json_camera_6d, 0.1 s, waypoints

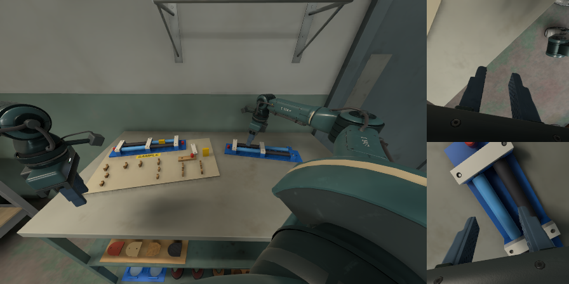R 188 -8 721, -15 77 62, 50 -48 72, 52. L -338 135 363, -1 83 56, 51 48 -71, 30. Base. Head -40 34. Camera 1287, 0 -83 -56
{"right": {"position": [0.188, -0.008, 0.721], "rotation": [-0.854, -0.417, 0.311, 0.499, -0.485, 0.719], "gripper": 0.052}, "left": {"position": [-0.338, 0.135, 0.363], "rotation": [0.857, -0.284, 0.430, 0.515, 0.483, -0.708], "gripper": 0.030}, "base": [0.000, 0.000, 0.000], "head": [-0.701, 0.600]}

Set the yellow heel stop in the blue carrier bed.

{"right": {"position": [0.130, -0.008, 0.716], "rotation": [-0.702, -0.499, 0.508, 0.706, -0.395, 0.587], "gripper": 0.048}, "left": {"position": [-0.338, 0.135, 0.363], "rotation": [0.855, -0.286, 0.433, 0.519, 0.482, -0.706], "gripper": 0.030}, "base": [0.000, 0.000, 0.000], "head": [-0.685, 0.604]}
